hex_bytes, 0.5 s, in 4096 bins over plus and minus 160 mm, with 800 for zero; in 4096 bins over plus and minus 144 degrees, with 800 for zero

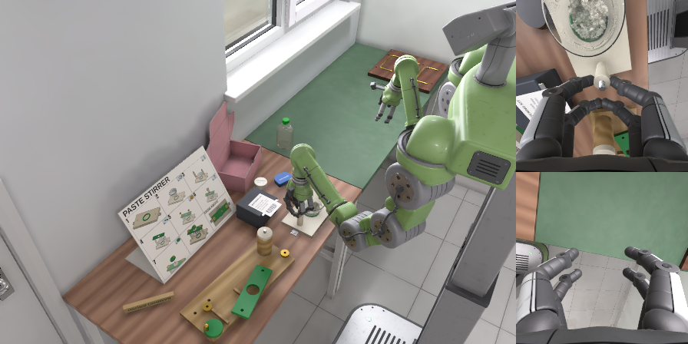R 501 1005 1491, -7 94 33, 28 -30 91, 66, tips 19 -41 147, 18 41 147, -18 41 147, -18 -41 146. L 144 1173 1106, 0 100 0, 63 0 -77, 18, tips 18 17 146, 18 -17 146, -18 -6 141, -18 6 142. Base. Camera 1275, 0 67 75, 100 0 0

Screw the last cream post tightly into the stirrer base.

80080080080080080079E80080080080080080080080080080080080087D7367FF8017FFB8BF8380085C82C80077F843800784841800879834800800800
